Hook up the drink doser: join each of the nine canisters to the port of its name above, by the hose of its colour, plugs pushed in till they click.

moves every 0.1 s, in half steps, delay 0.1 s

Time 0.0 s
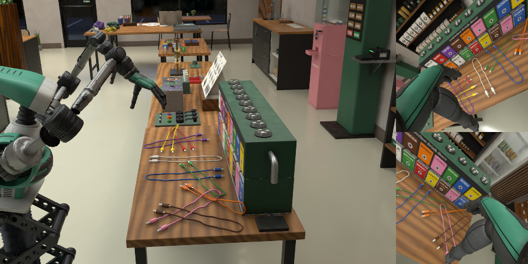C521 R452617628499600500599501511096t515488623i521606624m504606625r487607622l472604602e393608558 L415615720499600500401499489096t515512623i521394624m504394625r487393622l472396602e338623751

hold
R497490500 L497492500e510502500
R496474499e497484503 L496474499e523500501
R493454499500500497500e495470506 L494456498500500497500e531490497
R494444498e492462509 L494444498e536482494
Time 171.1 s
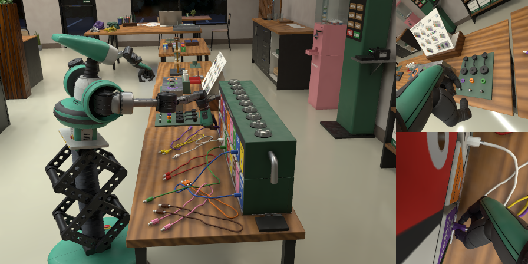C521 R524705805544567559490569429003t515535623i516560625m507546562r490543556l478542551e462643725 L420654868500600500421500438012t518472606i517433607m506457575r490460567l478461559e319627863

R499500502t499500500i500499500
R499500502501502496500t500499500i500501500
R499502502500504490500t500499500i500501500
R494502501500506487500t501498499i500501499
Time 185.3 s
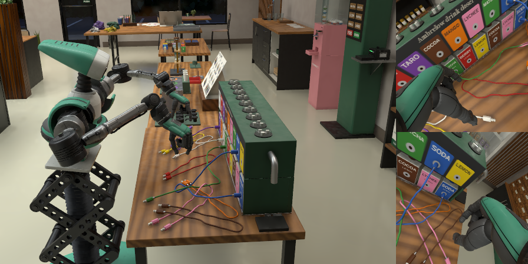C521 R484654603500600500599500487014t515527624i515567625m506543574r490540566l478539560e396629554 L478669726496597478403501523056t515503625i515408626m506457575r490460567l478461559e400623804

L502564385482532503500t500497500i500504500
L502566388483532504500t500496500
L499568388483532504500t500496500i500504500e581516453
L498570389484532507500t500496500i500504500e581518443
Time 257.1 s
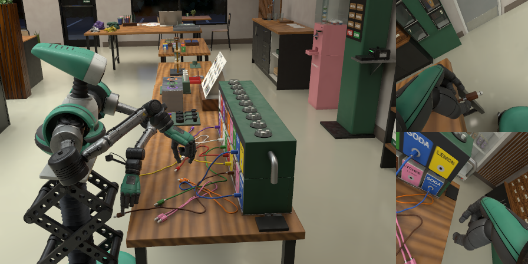C521 R487654583500600500599500488013t515527625i515567625m506543574r490540566l479539559e402634533 L424715604479598495490503599013t515473624i515433625m507457574r490459566l479461560e444658713

hold
L496510499
L493522499
L492526501500502497500
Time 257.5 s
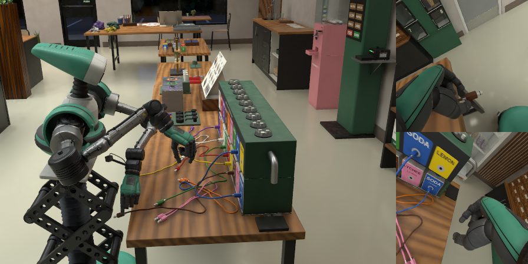C521 R487654583500600500599500488013t515527625i515567625m506543574r490540566l479539559e402634533 L423717603479598495490503599013t515473624i515433625m507457574r490459566l479461560e444659713

L494520501
L497512500
hold
hold
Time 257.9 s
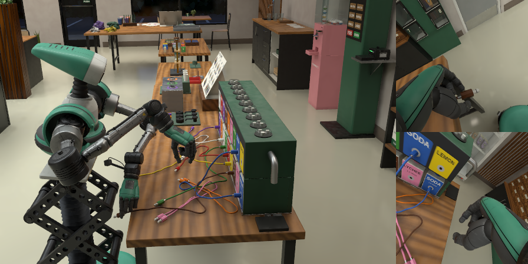C521 R487654583500600500599500488013t515527625i515567625m506543574r490540566l479539559e402634533 L423720604480598495491504600013t515473624i515433625m507457574r490459566l479461560e443660713

Lt500497500i500502500
Lt500495500i500505500
hold
Lt500496500i501505500
Lt500496500i501505500
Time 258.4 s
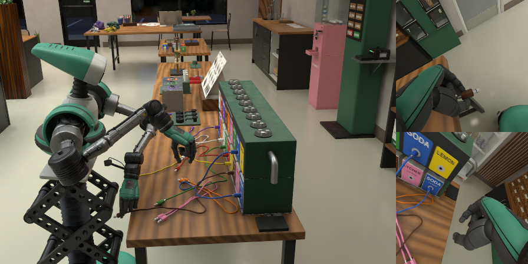C521 R487654583500600500599500488013t515527625i515567625m506543574r490540566l479539559e402634533 L423720604480598495491504600006t515468624i515438625m507457574r490459566l479461560e443660713

Lt500496500i501505500
Lt500496499i500505499
Lt501484494i502515494m500500498r500500498l500500498
Lt503474489i505525488m500500497r500500497
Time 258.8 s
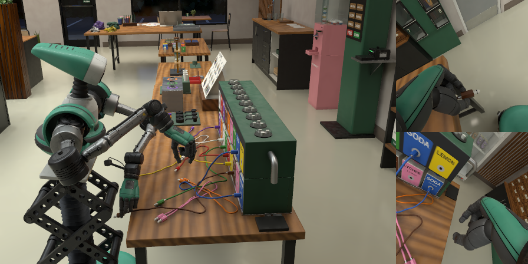C521 R487654583500600500599500488013t515527625i515567625m506543574r490540566l479539559e402634533 L423720604480598495491504600004t515467624i516440625m507457574r490459566l479461559e443660713

Lt504470486i506528486l501500497
Lm500500497r500500497
Lm500500497r500500497l501500497
Lt503471487i505528486m500500497
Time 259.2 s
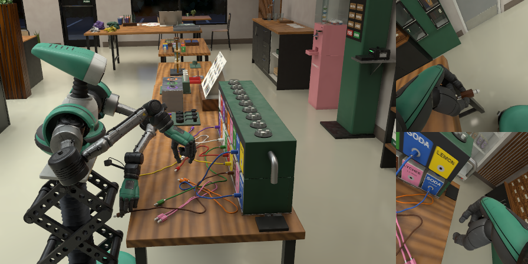C521 R487654583500600500599500488013t515527625i515567625m506543574r490540566l479539559e402634533 L423720604480598495491504600002t515465624i516440625m507457570r490460562l479461556e443660713

Lm500500497r500500497l500500498
Lm500500497l500500498
hold
Li504528486m500500497r500499497l500499498
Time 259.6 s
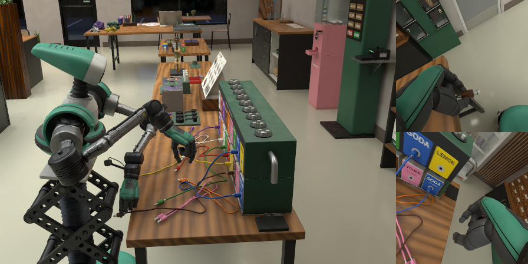C521 R487654583500600500599500488013t515527625i515567625m506543574r490540566l479539559e402634533 L423720604480598495491504600002t514465624i518440625m507457567r490460559l479460554e443660713

hold
hold
L500474503t506471487m500499498r500499499l500499499
L505446509500498500500
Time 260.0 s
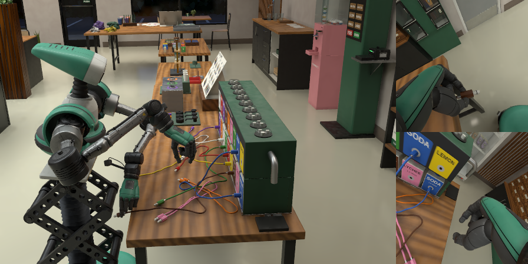C521 R487654583500600500599500488013t515527625i515567625m506543574r490540566l479539559e402634533 L423719604480598495491503600002t514465624i516441625m507456564r490459557l479459552e443660713

L518424522502484501500
L532418540502470504500r499499499l500499499e510460547
L542416553502456507500
L548418561502448507500
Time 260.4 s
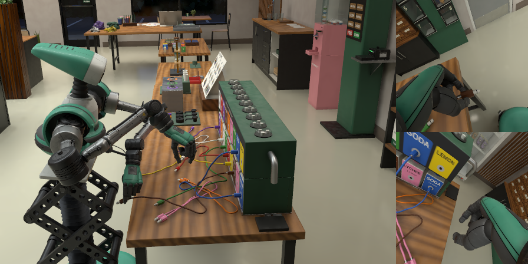C521 R487654583500600500599500488013t515527625i515567625m506543574r490540566l479539559e402634533 L428703610479597492473502596002t515466624i516441625m507455563r490458556l478458551e445652722

L550424568502442507500
L552428572502440507500
L554436576502438507500
L555442577501438508500e485470563
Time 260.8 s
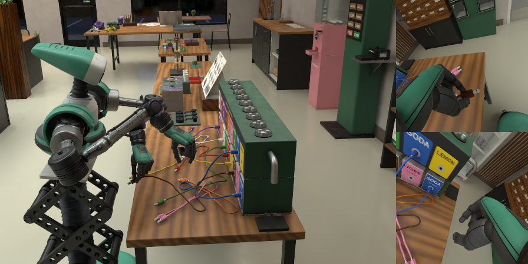C521 R487654583500600500599500488013t515527625i515567625m506543574r490540566l479539559e402634533 L440687626480596482432499573002t515466624i516441625m507455563r490458556l478458551e444647736

L554448579501438508500
L553454580501440508500
L552462582499440507500
L552468585496438507500
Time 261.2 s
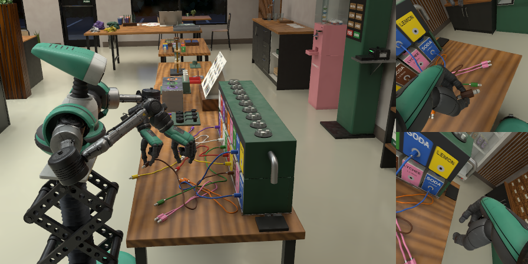C521 R487654583500600500599500488013t515527625i515567625m506543574r490540566l479539559e402634533 L450678640483595474410496544002t515466624i516441625m507455563r490458556l478458551e439643748

L551474586496438507500
L549480588496438507500e470484548
L547488588495440506500
L547490591496438505500
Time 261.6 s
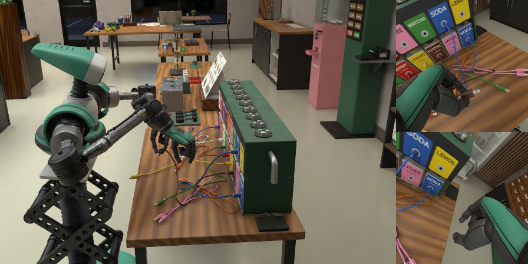C521 R487654583500600500599500488013t515527625i515567625m506543574r490540566l479539559e402634533 L461674657492593465400492502002t515466624i516441625m507455563r490458556l478458551e433641759

L546492592496438505500
L544492591495438503500
L542492590495440503500e469492534
L541492591495440503500e471490528
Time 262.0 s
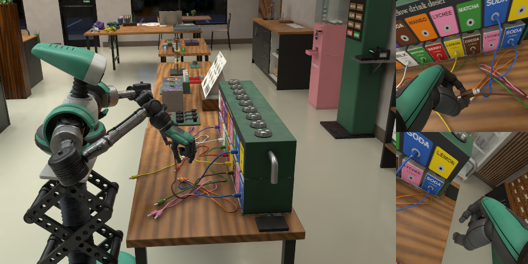C521 R487654583500600500599500488013t515527625i515567625m506543574r490540566l479539559e402634533 L470672675505592460409488461002t515466624i516441625m507455563r490458556l478458551e426640766

L541492594493440502500e471492525
L541494594494438501500e474496525
L544494594493438499500
L544492594494438498500
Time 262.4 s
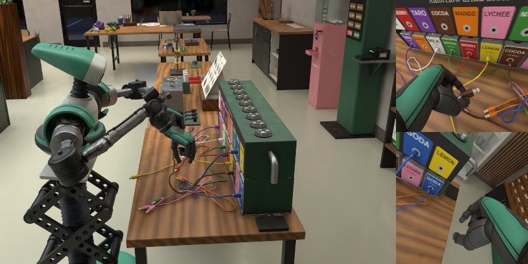C521 R487654583500600500599500488013t515527625i515567625m506543574r490540566l479539559e402634533 L481671696524589462437484424003t517466624i516441625m507455563r490458556l478458551e420639771

L546494595494438498500
L547492594494440498500
L550494593494440498500
L554494592495440496500e505494497
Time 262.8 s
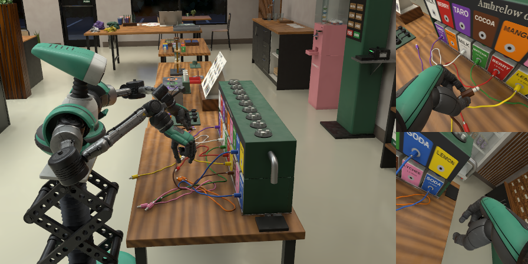C521 R487654583500600500599500488013t515527625i515567625m506543574r490540566l479539559e402634533 L490670713538588470469481407003t518466624i516441625m507455563r490458556l478458551e418639773

L561496587495440496500
L567494582495446496500t500471487r500499500
L577496569498464496500
L586496553500484497500
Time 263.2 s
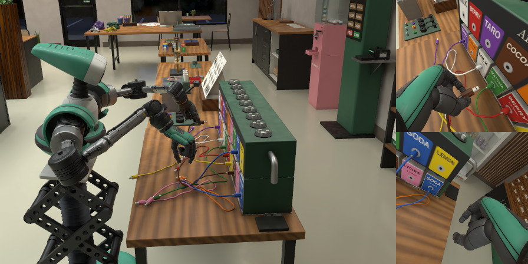C521 R487654583500600500599500488013t515527625i515567625m506543574r490540566l479539559e402634533 L506669732549586484504479402003t518466624i516441625m507455563r490457556l478458551e422639770

L582498529501496498500
L568498509e534492468
L540498499
L515498497
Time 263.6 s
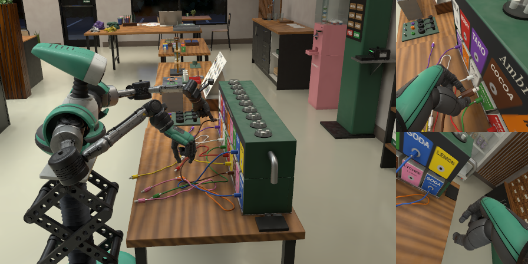C521 R487654583500600500599500488013t515527625i515567625m506543574r490540566l479539559e402634533 L518669734549586484505479402002t518466624i516441625m507455563r490457556l478458551e428638765

hold
hold
L500500500500500500500
hold
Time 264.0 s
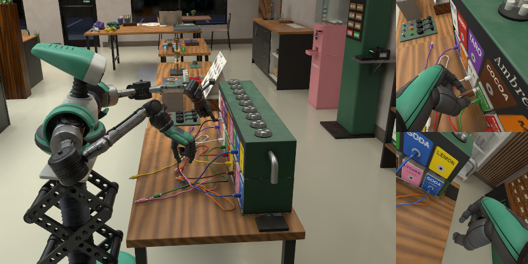C521 R487654583500600500599500488013t515527625i515567625m506543574r490540566l479539559e402634533 L518669734549586484505479402002t517466624i516441625m507455563r490457556l478458551e428638765

hold
L508498494t500471487
L516500490
L522500489
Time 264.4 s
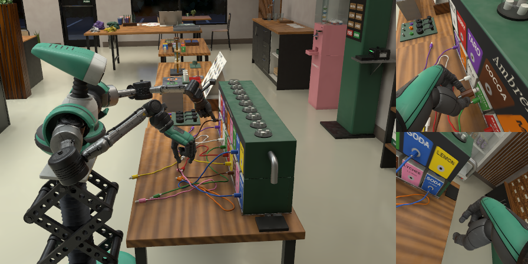C521 R487654583500600500599500488013t515527625i515567625m506543574r490540566l479539559e402634533 L520669733549586484505479402002t516466624i516441625m507455563r490457556l478458551e429638763

L522500492
L518498497
L513498500
L512500502
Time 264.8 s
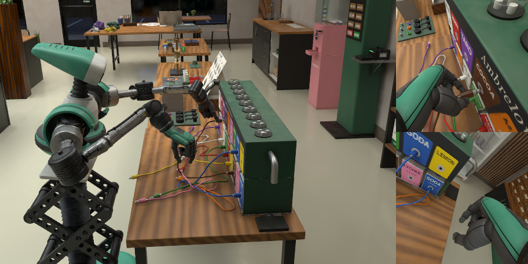C521 R487654583500600500599500488013t515527625i515567625m506543574r490540566l479539559e402634533 L524669732549586484505479402002t515465624i516440625m507455563r490457556l478458551e432638760

L510500500
hold
L503498500
hold
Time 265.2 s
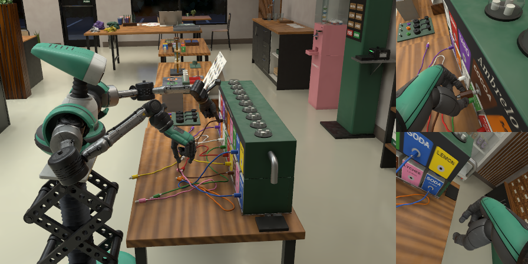C521 R487654583500600500599500488013t515527625i515567625m506543574r490540566l479539559e402634533 L525669732549586484505479402002t513465623i516440625m507455563r490457556l478458551e432638760

hold
L496500499
L488500498t505472488i506529486
L484500500
L484498500
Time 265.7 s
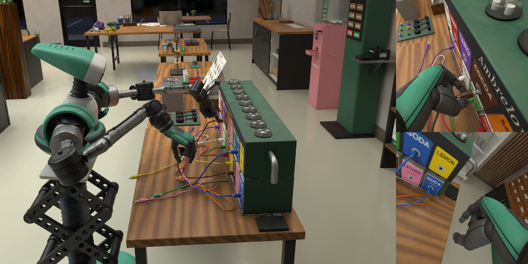C521 R487654583500600500599500488013t515527625i515567625m506543574r490540566l479539559e402634533 L523669732549586484505479402002t514465624i516440625m507455563r490457556l478458551e431638761

L488498498
hold
hold
hold
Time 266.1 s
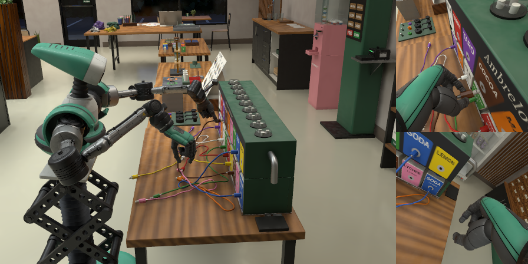C521 R487654583500600500599500488013t515527625i515567625m506543574r490540566l479539559e402634533 L522669732549586484505479402002t514465624i516441625m507455563r490457556l478458551e431638761

L506500508
L510500513
L514500511
L512500505
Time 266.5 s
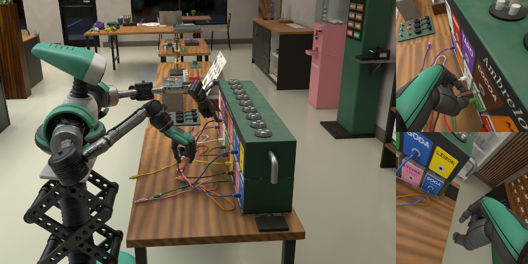C521 R487654583500600500599500488013t515527625i515567625m506543574r490540566l479539559e402634533 L523669734549586484505479402002t514465624i516441625m507455563r490457556l478458551e431638761

L510498500
L510498500
hold
hold
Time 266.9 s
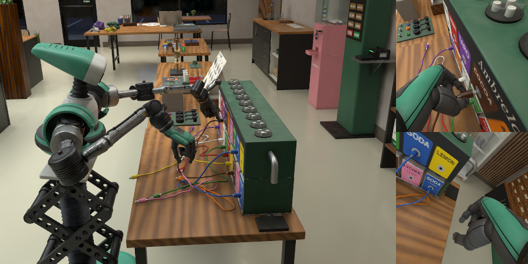C521 R487654583500600500599500488013t515527625i515567625m506543574r490540566l479539559e402634533 L525669734549586484505479402002t514465624i516440625m507455563r490457556l478458551e432638760

hold
L503498497500492503500t506470486i506530485
L504498495500484503500t506468485i506531484
L507498495500486503500
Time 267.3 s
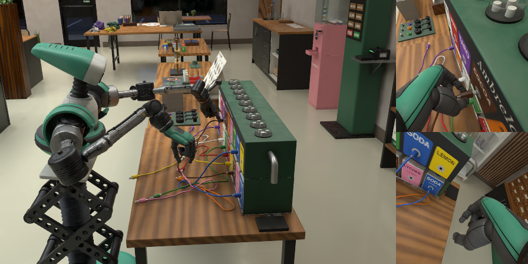C521 R487654583500600500599500488013t515527625i515567625m506543574r490540566l479539559e402634533 L525669734549586487510479403002t514465624i516440625m507455563r490457556l478458551e434638758

L508498496500490503500
L511498496499492502500t507468485i506532483
L514498496499490502500
L515498497500488503500
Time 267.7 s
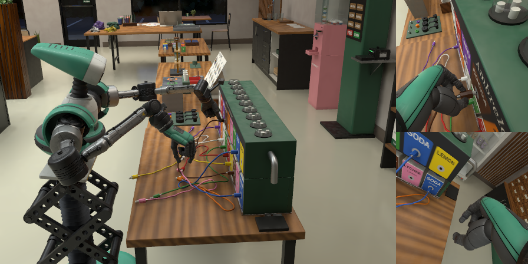C521 R487654583500600500599500488013t515527625i515567625m506543574r490540566l479539559e402634533 L527669733548587490517479404002t514465624i516441625m507455563r490457556l478458551e436637754

L514498496500488503500e518486476
L513498497
hold
hold
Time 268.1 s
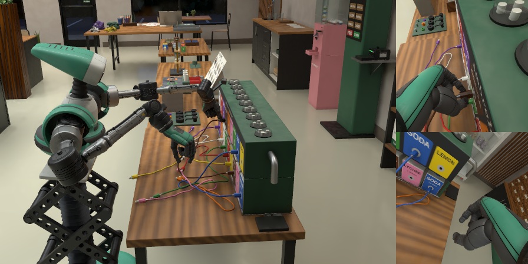C521 R487654583500600500599500488013t515527625i515567625m506543574r490540566l479539559e402634533 L527668733547588493523479405002t513465623i516440625m507455563r490457556l478458551e438636752

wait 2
L504500501500500500500t505483494i503517493
L502500501t500501500i500501500
L500502503502502494500i500499500
L499504502503504487500t500502500i500499500
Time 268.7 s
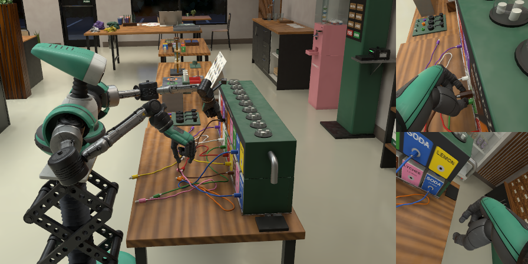C521 R487654583500600500599500488013t515527625i515567625m506543574r490540566l479539559e402634533 L528668733548587493522480405005t512467624i515438625m507455563r490457556l478458551e438636752

L495504503503506484500t501502500i500499500
L489504501502506486500t501502500i500498500
L479506501502504491500
L470508499i500500499
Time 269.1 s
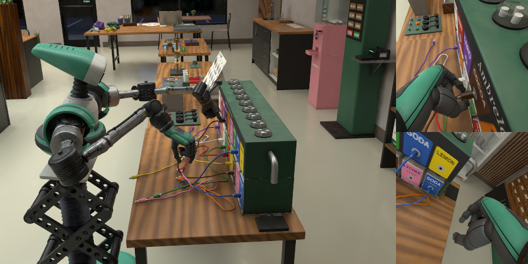C521 R487654583500600500599500488013t515527625i515567625m506543574r490540566l479539559e402634533 L526669733556582492517479404008t513469624i515437625m507455563r490457556l478458551e434638758

L476506498i500501500
L490502500
Lt501501500i500499500m500499503r500502503l500502503
Lt502499501i500502500m499501511r500503510l501503509
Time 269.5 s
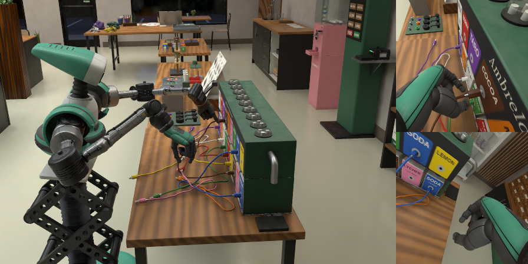C521 R487654583500600500599500488013t515527625i515567625m506543574r490540566l479539559e402634533 L523670733556583492517480404008t513469624i515437625m507455563r490457556l478458551e432639760

Lt502497501i500504500
Li500504500
Lt501495500i501505500
Lt501495500i501505500
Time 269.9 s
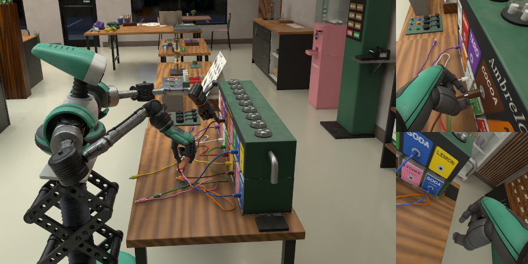C521 R487654583500600500599500488013t515527625i515567625m506543574r490540566l479539559e402634533 L523670733556583492517480404003t515467625i516441625m506457574r490460566l479461560e432639760

Lt500494500
Lt500494500i500505500
Lt501497499i500501499
Lt502487496i502512496m500500499r500500499l500500499
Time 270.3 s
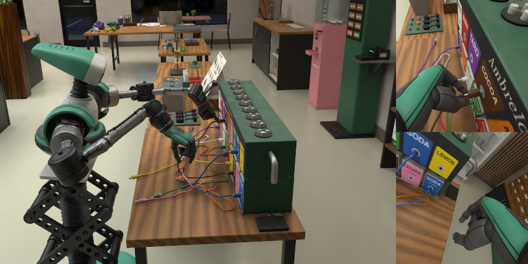C521 R487654583500600500599500488013t515527625i515567625m506543574r490540566l479539559e402634533 L523670733556583492517480404000t514464625i516444626m506457574r490460566l479461560e432639760

Lt503477491i504522491m500500497r500500497l500500497
Lt503475490i504524490l501500497
Lt502482494i503517494m500500497r500500497
Lt502485495i502513495m500500497r500500497l501499497
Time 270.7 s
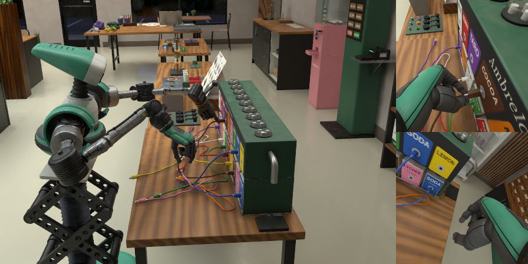C521 R487654583500600500599500488013t515527625i515567625m506543574r490540566l479539559e402634533 L523670733556583492517480404000t514463625i517445626m506457571r490460563l479461557e432639760

Lt502484495i502514495m500500497
Lt502482493i502517493m500500497r500500497
L503500500t502485495i502513495m500500497r500499497l500500498
L504498501t502484494i501515494m500500497l500500498
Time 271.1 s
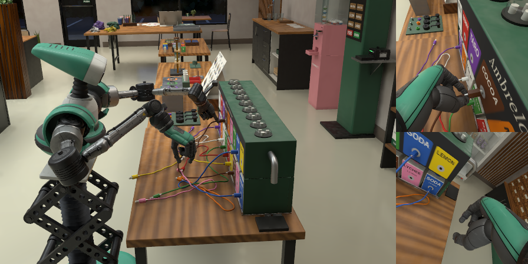C521 R487654583500600500599500488013t515527625i515567625m506543574r490540566l479539559e402634533 L523670733556583492517480404000t514462625i518445626m506456567r490459559l479460554e432639760

L508496499t502482494i501518493m500500497r500499497l500500498
L511496496t503479493i503520492m500500497l500499498
L515494492t504477491i504523490m500499498r500499498
L523494488t505475490i505526488
